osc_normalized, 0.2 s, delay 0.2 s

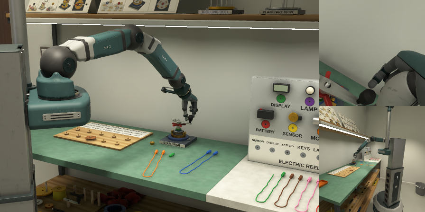R 672 447 959, 5 6 -100, 84 54 7, 22, tips 15 22 124, 15 73 125, 7 44 69. Base. Camera 19 -1325 1462, 26 94 -23, 96 -27 0

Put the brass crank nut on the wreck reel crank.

[-0.069, 0.015, 0.110, -0.036, -0.027, 0.067, 0.54, 0.000, 0.000, 0.000, 0.000, 0.000, 0.000, 0.000, 0.000, 0.000, 0.000, 0.000, 0.000]
